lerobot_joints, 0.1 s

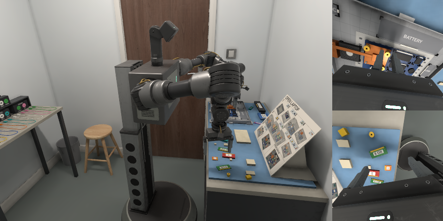R joints 113 23 -125 132 -58 0 -99, 397 -187 904, 0 0 -100, -93 -36 0, 110. L joints 98 62 -113 89 -75 4 126, 490 517 865, -1 0 -100, 17 -99 0, 22. Torso joints 707. Base. Camera 414 -1078 1509, -26 88 -40, 96 27 -4
{"right_j1.pos": 112.6, "right_j2.pos": 23.2, "right_j3.pos": -124.6, "right_j4.pos": 131.5, "right_j5.pos": -57.7, "right_j6.pos": 0.0, "right_j7.pos": -99.3, "right_grip.pos": 100, "left_j1.pos": 98.2, "left_j2.pos": 61.7, "left_j3.pos": -112.9, "left_j4.pos": 88.6, "left_j5.pos": -74.9, "left_j6.pos": 4.5, "left_j7.pos": 126.5, "left_grip.pos": 20, "t1.pos": 707.3, "forward.pos": 0.0, "left.pos": 0.0, "turn_left.pos": 0.0}

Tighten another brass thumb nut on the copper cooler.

{"right_j1.pos": 112.8, "right_j2.pos": 23.3, "right_j3.pos": -124.6, "right_j4.pos": 131.6, "right_j5.pos": -57.7, "right_j6.pos": 0.2, "right_j7.pos": -99.3, "right_grip.pos": 100, "left_j1.pos": 97.5, "left_j2.pos": 62.0, "left_j3.pos": -111.2, "left_j4.pos": 88.3, "left_j5.pos": -75.9, "left_j6.pos": 4.3, "left_j7.pos": 155.0, "left_grip.pos": 20, "t1.pos": 705.8, "forward.pos": 0.0, "left.pos": 0.0, "turn_left.pos": 0.0}
